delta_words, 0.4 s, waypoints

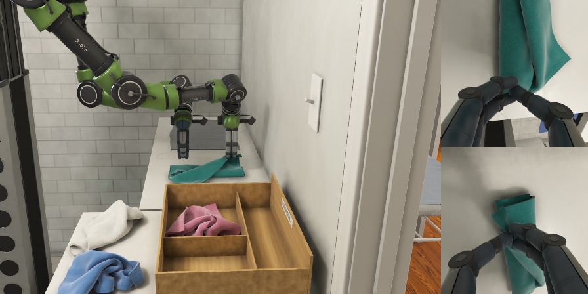R 42 530 1480, 1 98 -19, 7 -19 -98, 0, tips 0 -11 144, 12 1 146, -12 3 146. L -122 530 1466, 1 98 -20, 7 -20 -98, 0, tips 0 2 142, 12 -4 145, -12 -2 145. Base. Camera 602, 0 32 95, 100 -1 0

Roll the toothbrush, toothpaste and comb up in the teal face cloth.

R left 1 down 20 away 17 tipnear 3 tipright 1t500528483i500476485m500477486 L left 1 down 17 away 16 tipnear 3 open 1t500505501i500497501m500496502 B500500500
